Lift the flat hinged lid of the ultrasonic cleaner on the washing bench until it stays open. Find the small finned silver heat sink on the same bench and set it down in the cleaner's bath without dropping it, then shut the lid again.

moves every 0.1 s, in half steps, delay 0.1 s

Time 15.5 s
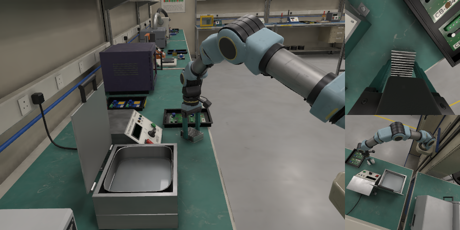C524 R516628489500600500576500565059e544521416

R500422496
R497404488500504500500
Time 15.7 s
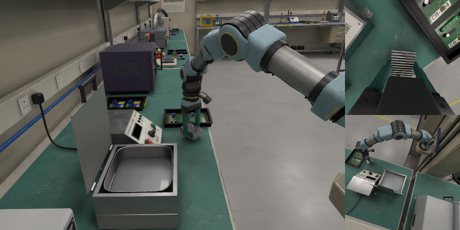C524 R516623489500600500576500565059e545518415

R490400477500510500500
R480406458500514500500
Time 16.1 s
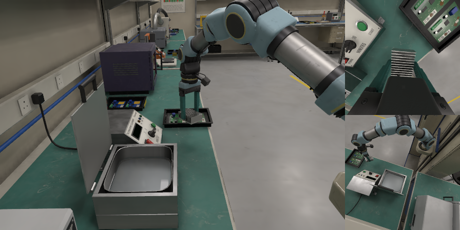C524 R513603484500600500580500560059e547506407

R462458411500520500500e481456427
R457478406500520498500e477464428
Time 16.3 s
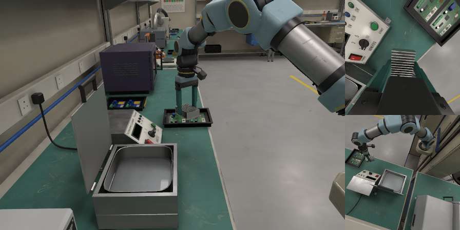C524 R510596476499600500584500554059e546500400

R455490404500520498500e480470432
R455496404500520500500e484474435
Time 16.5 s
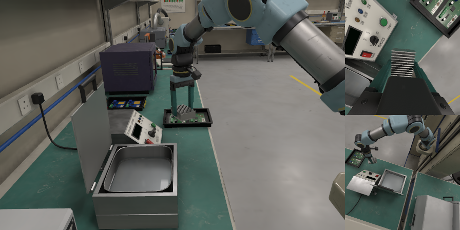C524 R505593466500600500588500547059e544496392

R455496404500520500500e486478435
R457496404500520500500e488480437
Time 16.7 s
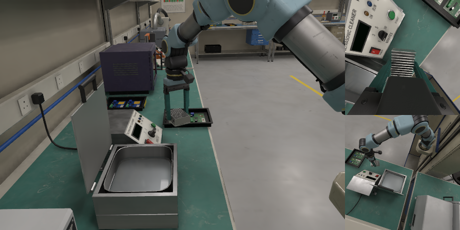C524 R500593455500600500592500540059e542493385

R455498402498520500500e488482437
R457498404498520500500
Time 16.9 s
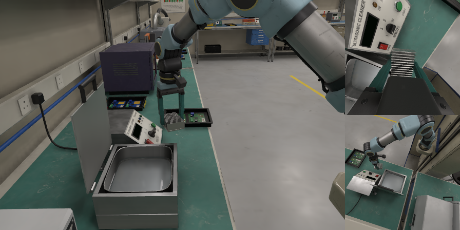C524 R495593445500600501594499533059e540491377

R455496404500520500500
R455496404500520500500
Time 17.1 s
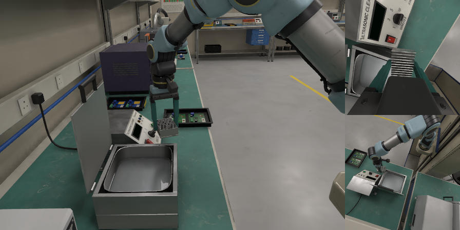C524 R491593435500600500597500526059e539489371

R457500404500518500500
R457504406500518500500
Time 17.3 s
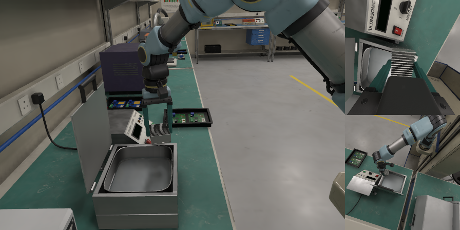C524 R485593424500600500598500518059e538488364

R457512410500520502500
R467534427500518502500
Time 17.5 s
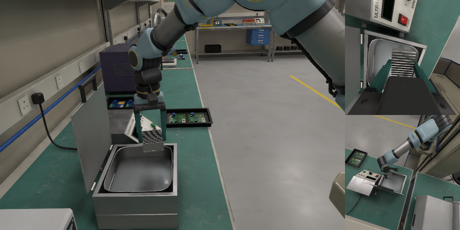C524 R481594414501600500599499512059e537487358

R479556448498516500500
R487568471498510500500
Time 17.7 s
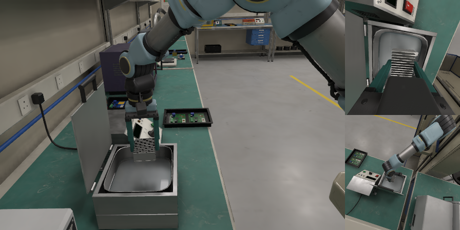C524 R477597405500600500600500504059e535488354

R495564488
R500550498
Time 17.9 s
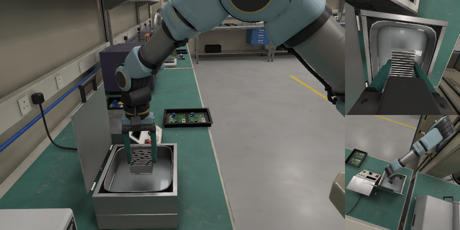C524 R475605402500600500600500500059e532492353

R502534500
R502524500
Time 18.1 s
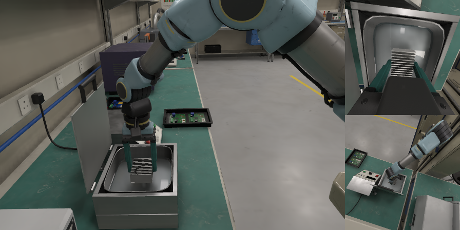C524 R475611401500600499600500500059e530494354

R502520500e489514495
R500512500e491510493
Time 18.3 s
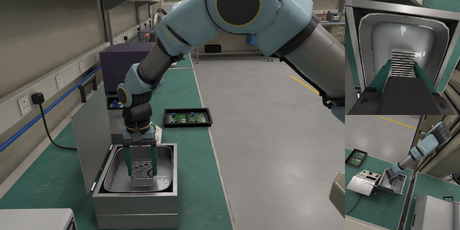C524 R475614401500600499600500500059e529496354

Re498504496
hold
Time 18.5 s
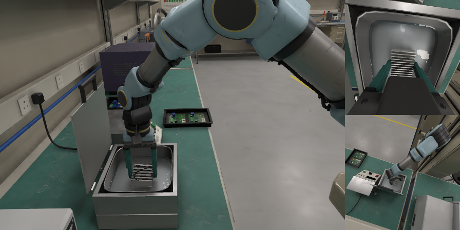C524 R475615401500600499600500500059e528497353

hold
R502502500502502500521
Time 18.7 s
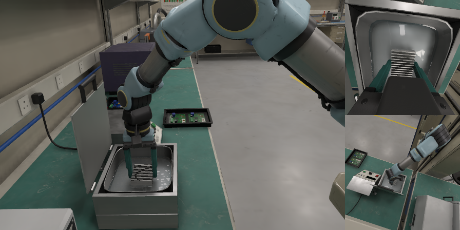C524 R475615401500600499600500500059e528497353

hold
hold
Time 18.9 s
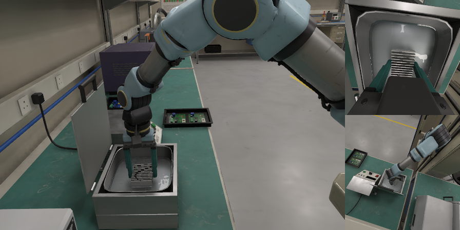C524 R475615401500600500600500500060e528497353

hold
hold
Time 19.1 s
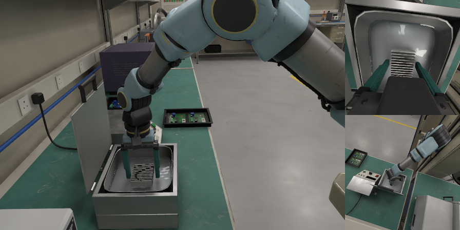C524 R475616401500600500600500499078e527497353

hold
R500496500
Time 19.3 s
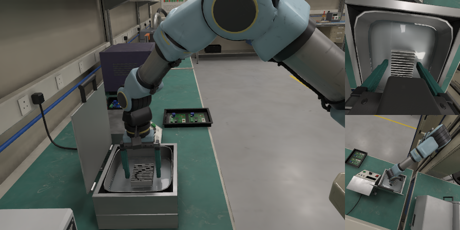C524 R475615401500600500600500499080e527497353

R500484500
R500466502
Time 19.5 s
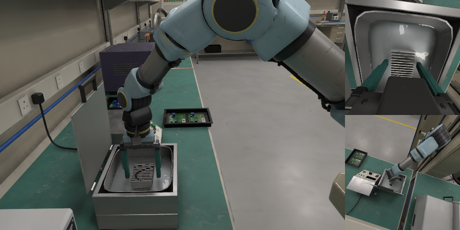C524 R475615401500600500600500499080e527497353

R500440502498498504500
R498420500497498506485
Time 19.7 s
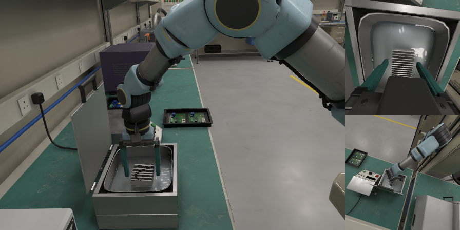C524 R475612402500600500600500499080e529496352

R494402501495500514500
R488394501494498521466
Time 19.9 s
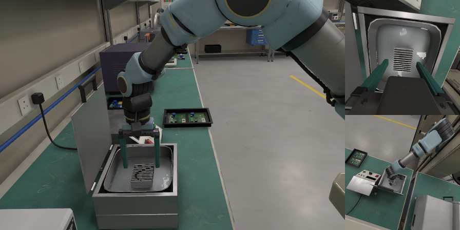C524 R475604402498600499600502500078e533491352

R488390503494498523500
R484390503492498523472
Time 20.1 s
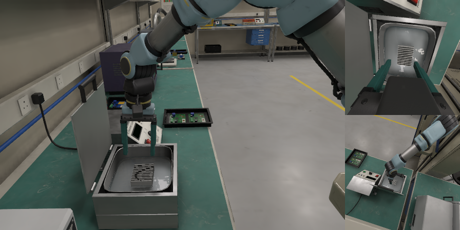C524 R473592402490599497599510501060e540485353

R482388504492498525500
R484388503492498525500
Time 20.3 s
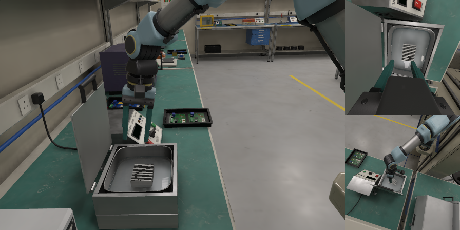C524 R472581402482598494598519501042e547480354

R484388501494498523500
R482388504494498523500
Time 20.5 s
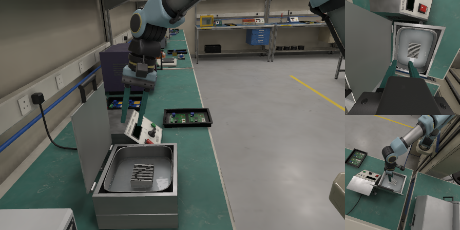C524 R470569402473596492596528501032e553476355

R482388504492498525500
R482390504492498525500
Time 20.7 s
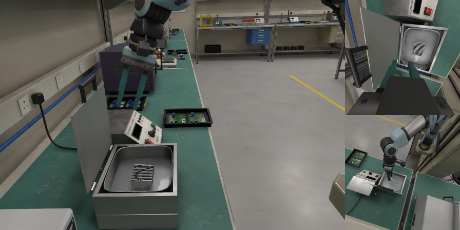C524 R468557403465593490593536501032e558473356

R476396502494498523500
R470408503494498521500e510494501
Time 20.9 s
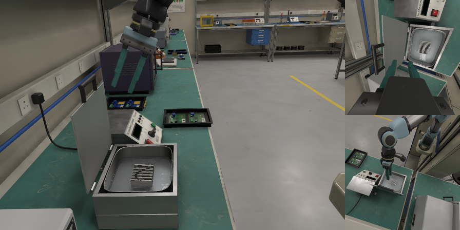C524 R466545403456589487590544501032e563471357

R462438502496498518500
R452472501497498514500
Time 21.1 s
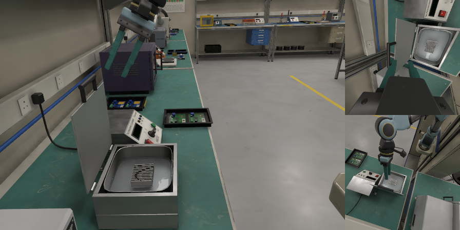C524 R463534404450585485586551500032e564470357

R443512495497500510500
R441540491
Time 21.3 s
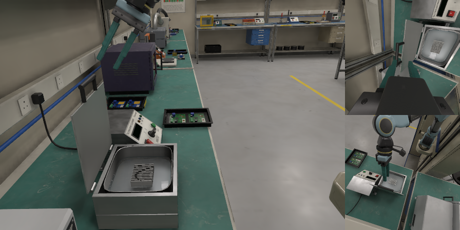C524 R458531404445582483583555500032e562471358

R451548491
R465542491
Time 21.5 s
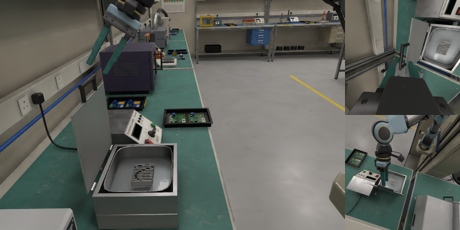C524 R451535403444581483582557500032e558473359

R477532492
R483526494
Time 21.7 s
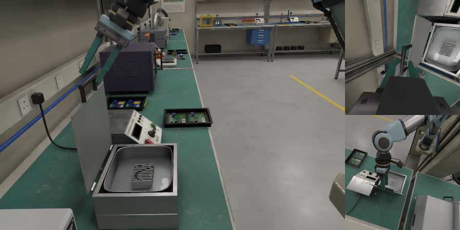C524 R447540402444581483582557499032e554475360

R492514497
hold
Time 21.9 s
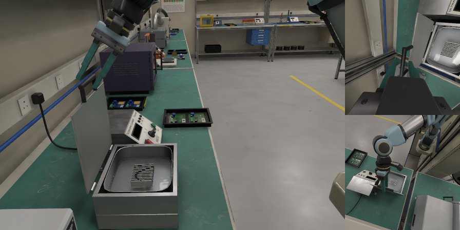C524 R445543401444581483582557499032e552476360

hold
R502498500500500500468
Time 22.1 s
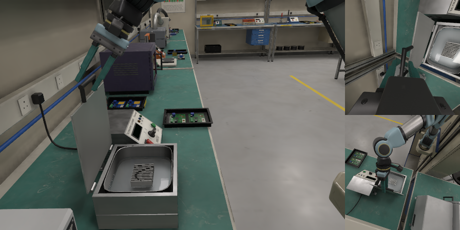C524 R445543401444581483582557499032e552477360

hold
hold
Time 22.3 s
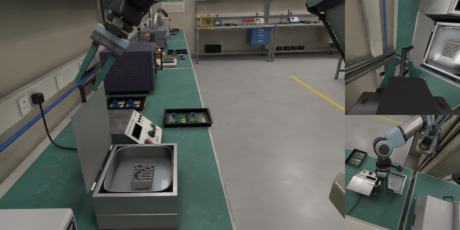C524 R445543401444581483582557499031e552477360

hold
hold
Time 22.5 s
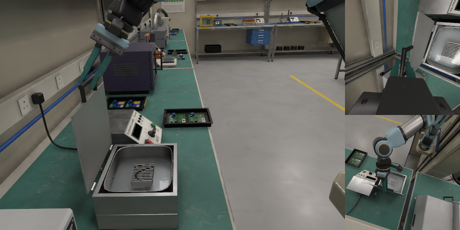C524 R445543401444581483582557500013e552477360

hold
hold
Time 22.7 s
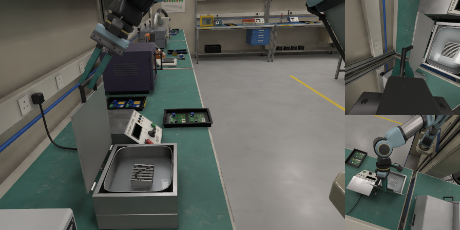C524 R445543401444581483582557499012e552477360

hold
R514498499
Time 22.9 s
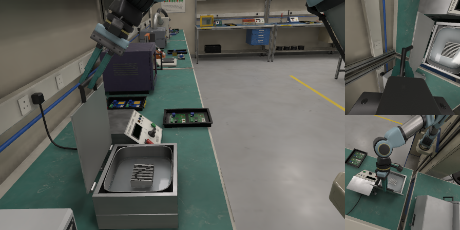C524 R445543401444581483582557499012e552477360

R532500499
R558502499
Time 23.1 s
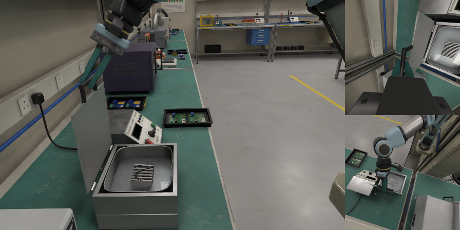C524 R445543401443581483582558499012e553476360

R576508499
R590516500
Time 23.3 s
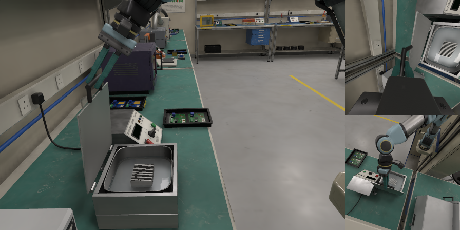C524 R451544401443580483581558499012e557473359

R596526499
R598534499
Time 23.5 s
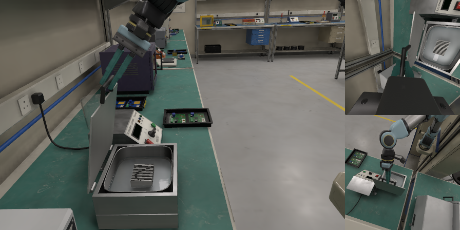C524 R460545401442580483581559499012e565470358

R594542497
R588550498
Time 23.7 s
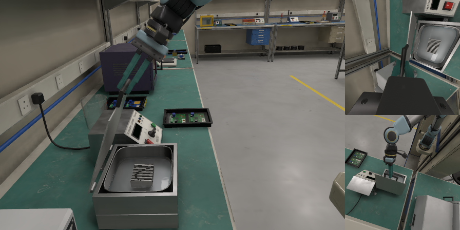C524 R470549401442580483581559499012e572467357

R584556498
R578562499
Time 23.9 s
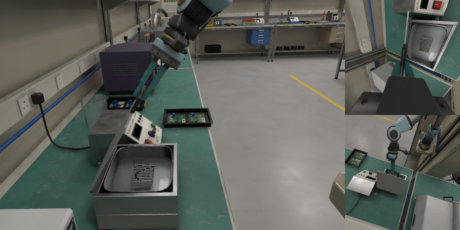C524 R480554401443580483581558499011e577465357

R574568497
R566574498
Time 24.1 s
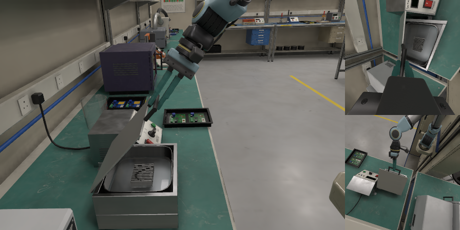C524 R488560401442580483581559499012e581464357

R560580498
R552586497e469510515
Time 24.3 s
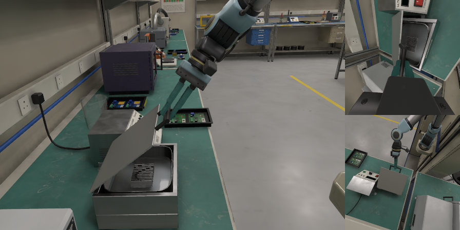C524 R495568401442580483581558499012e581464358

R546588498500498498500
R538592496
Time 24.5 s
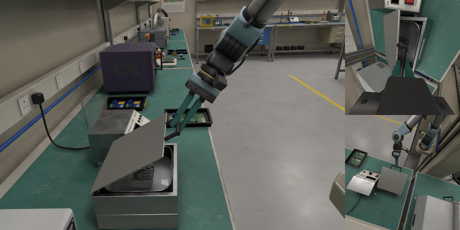C524 R501577401442580483581558499012e579465360

R530590497
R520578496
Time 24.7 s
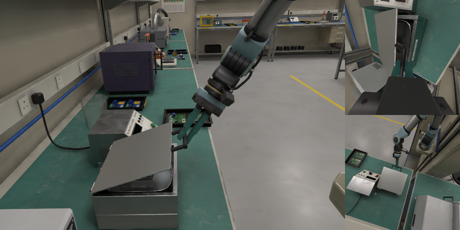C524 R505587401442580483581558499012e574467363

R512564497
R508546497
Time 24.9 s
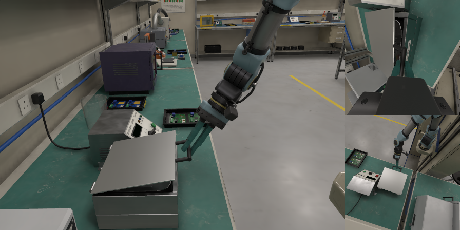C524 R507596401443580483581558499012e568470368

R504534498
R502528498
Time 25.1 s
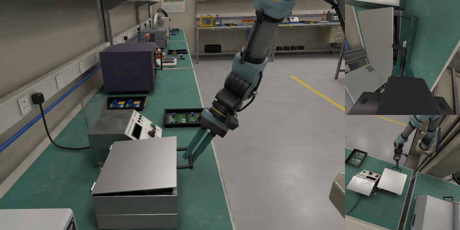C524 R508601401443580483581558499012e564473371

R502526498
R502516498
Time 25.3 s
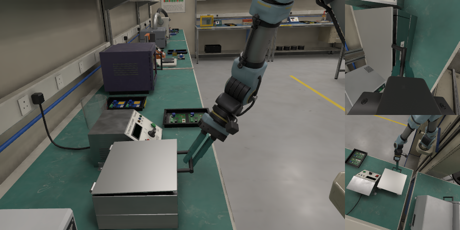C524 R508604401442580483581558499012e562474372

hold
hold
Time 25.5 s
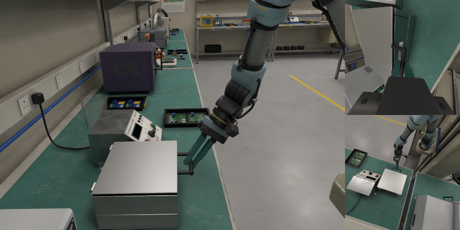C524 R508605401442580483581558499012e561475373

R502508498500498496521
hold
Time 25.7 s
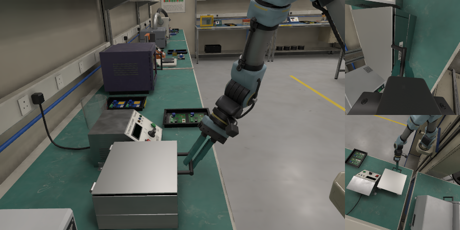C524 R508605401442580483581558499012e561475373

R500506498
hold
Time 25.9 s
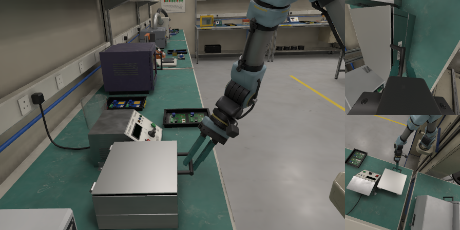C524 R509606401443581483582557499023e560475373

hold
hold
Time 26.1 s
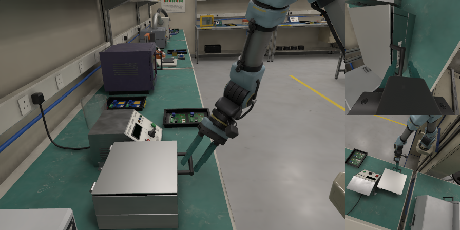C524 R509607401444581483582557499033e560475373

R504492502
R512482503
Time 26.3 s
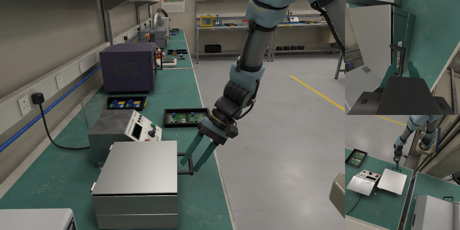C524 R508607401444581483582557500033e560475373

R523464506500500502504
R535446511
